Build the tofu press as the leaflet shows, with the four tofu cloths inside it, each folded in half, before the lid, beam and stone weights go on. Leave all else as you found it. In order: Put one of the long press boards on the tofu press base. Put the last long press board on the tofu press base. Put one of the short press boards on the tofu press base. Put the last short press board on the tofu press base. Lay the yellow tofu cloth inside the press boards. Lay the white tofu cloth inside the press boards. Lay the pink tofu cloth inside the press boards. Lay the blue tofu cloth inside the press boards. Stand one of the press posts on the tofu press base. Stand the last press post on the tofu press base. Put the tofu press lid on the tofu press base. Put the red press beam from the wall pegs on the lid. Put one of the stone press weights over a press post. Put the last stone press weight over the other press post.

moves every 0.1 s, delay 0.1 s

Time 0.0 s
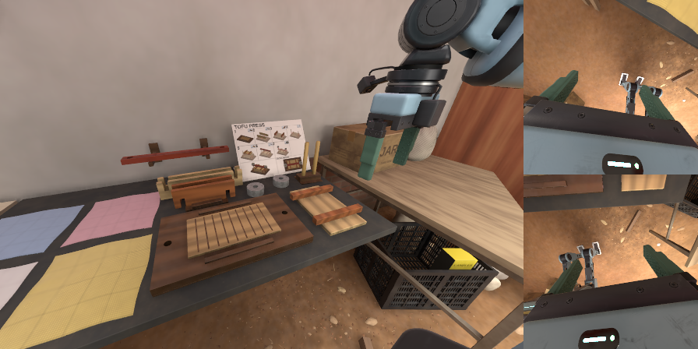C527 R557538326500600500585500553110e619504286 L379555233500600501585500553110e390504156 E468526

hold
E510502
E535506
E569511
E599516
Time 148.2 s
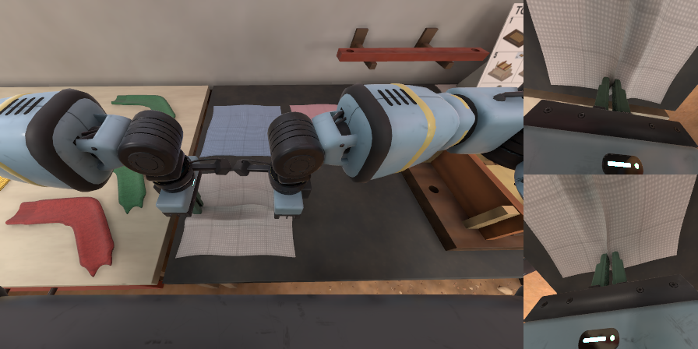C555 R512602293501600500500500600005e588537294 L462602294500600501499501400005e386537280 E500555

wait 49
R501500501 L500500500
R501497501 L500497500
R500494500500500501495 L500494500499500500495
R500492499 L499492500
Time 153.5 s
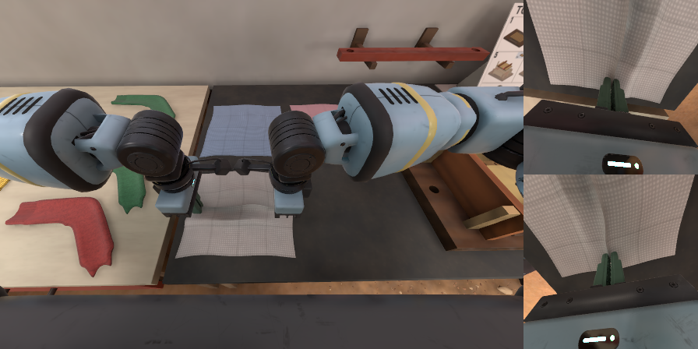C555 R512602293501600500500500600004e588537293 L462601294500600500499500400004e387537279 E500555

R500491500 L500492500
R500491500 L500492500
R500490500 L500490500
R500487500 L500487500
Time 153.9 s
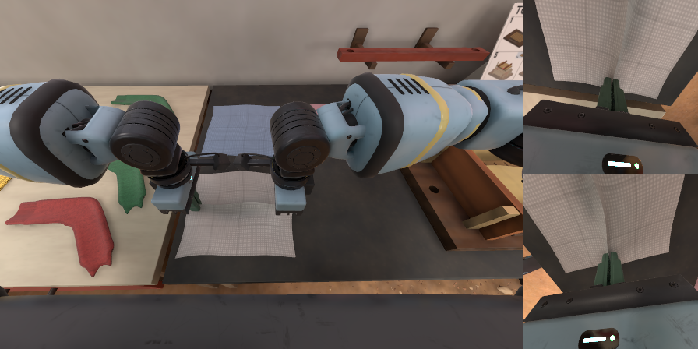C555 R512598293500600500500500600003e589535293 L462598294500600500499500400002e386536279 E500555

R500483500e499487499 L500483500e500488499
R499479500 L499480500
R499477500 L499478500
R500478500 L500478500
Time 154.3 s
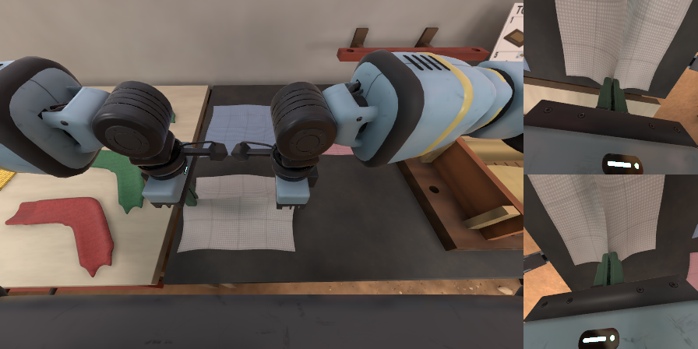C555 R512591293500600500500500600003e589530293 L462591294500600500499500400002e386531279 E500555

R500478500 L500478500
R500478500 L500478500
R500478500 L500478500
R501478500 L501478500
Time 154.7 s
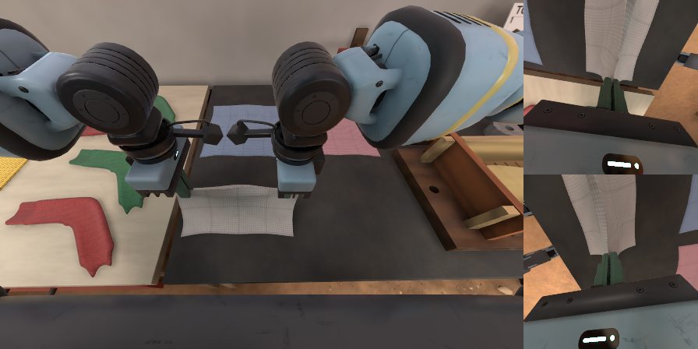C555 R512581293500600500500500600003e589525292 L462581294500600500499500400002e386527278 E500555

R502477500 L502477500e503486499
R504476500 L503476500e504484499
R507473500 L507473501
R509470501e507484493 L510471501500499500500
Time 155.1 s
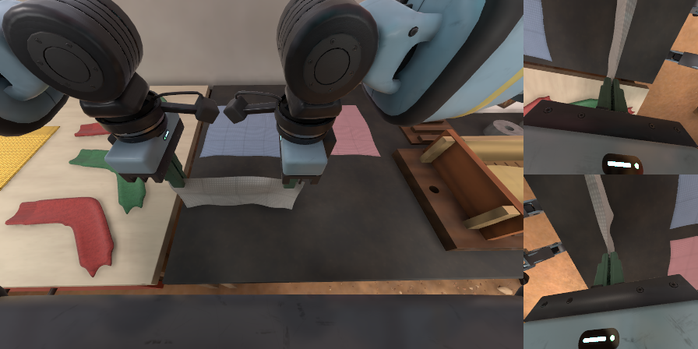C555 R513571293500600500500500600003e590520291 L462570294500600500499500400002e387521277 E500555

R511469501500499499500e508482492 L511469501
R511469500e508484492 L510468500500499500500
R511468500500499500500e508486492 L511469500
R511469501e508487492 L511469501
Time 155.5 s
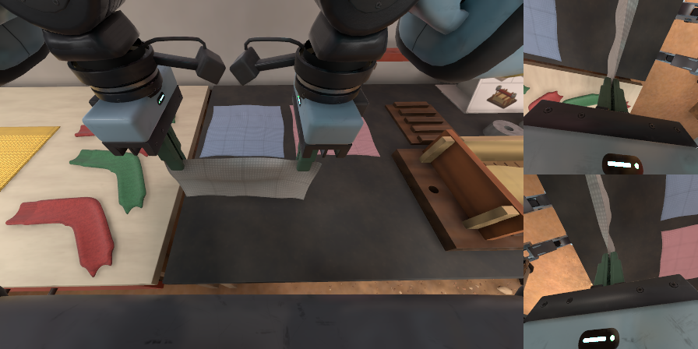C555 R517557293500600500499500600003e593513288 L467557294501600500500500400002e392514279 E500555

R511470501500499500500e506487492 L510470501500499500500
R509474500 L509473500
R507479500 L507480500
R505486501 L505487501
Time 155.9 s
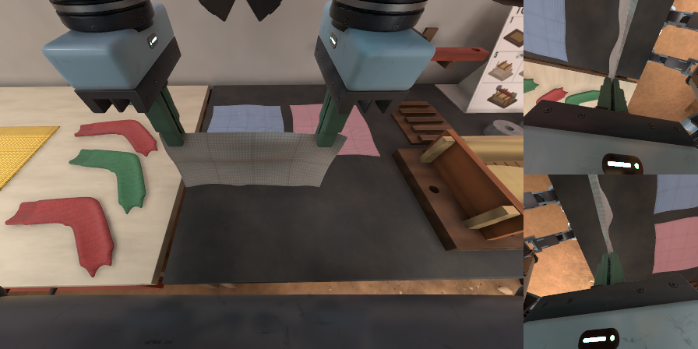C555 R521544293500600500498500600003e596508284 L471544295501600500501500400002e397507279 E500555

L502494500
R501499500 L500498500
hold
R500500500
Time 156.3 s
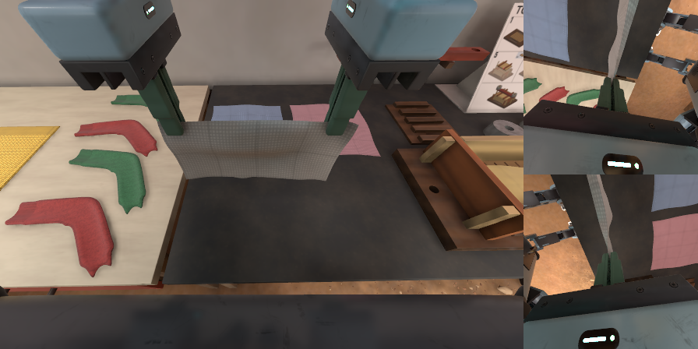C555 R523541294500600500498500600003e596507283 L473540295501600500501500400002e399505279 E500555

hold
hold
hold
hold
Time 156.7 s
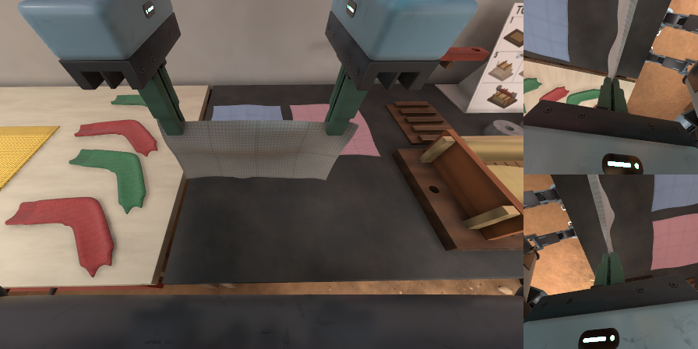C555 R523540294500600500498500600003e596507283 L473540295501600500501500400002e399505279 E500555

hold
hold
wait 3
B500498500
B500495500
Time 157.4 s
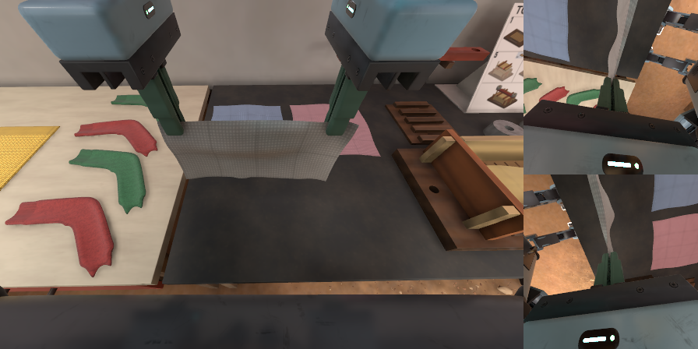C555 R523541294500600500498500600003e596507283 L473540295501600500501500400002e399505279 E500555

L501500500 B499493500
B499491500
B499488500
B499486501
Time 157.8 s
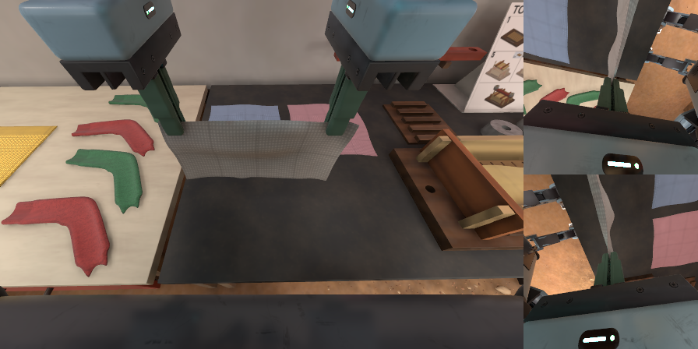C555 R523541294500600500498500600003e596507283 L473540295501600500501500400002e399505279 E500555

B499484501
B499482500
B499480500
B499478501
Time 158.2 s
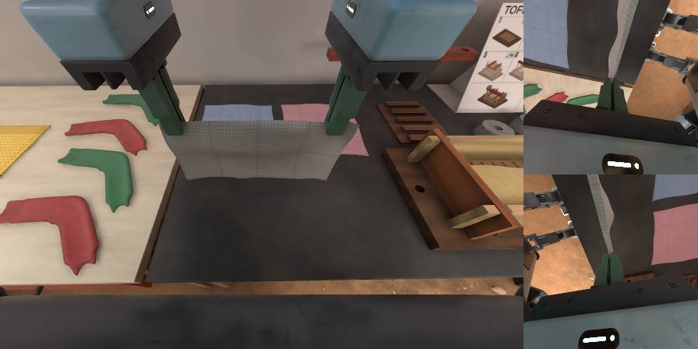C555 R523541294500600500498500600003e596507283 L473540295501600500501500400002e399505279 E500555

B499476501
B499475501
B498473500
B498471500
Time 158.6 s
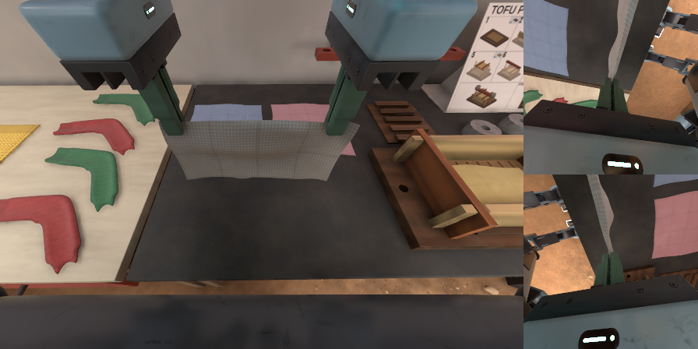C555 R523541294500600500498500600003e596507283 L473540295501600500501500400002e399505279 E500555

B498469501
B498468501
B498467501
B498465501
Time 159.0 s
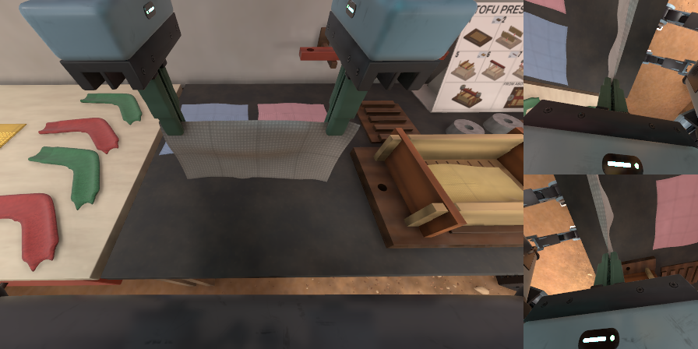C555 R523541294500600500498500600003e596507283 L473540295501600500501500400002e399505279 E500555

B498464501
B498463501
B498462501
B498462501
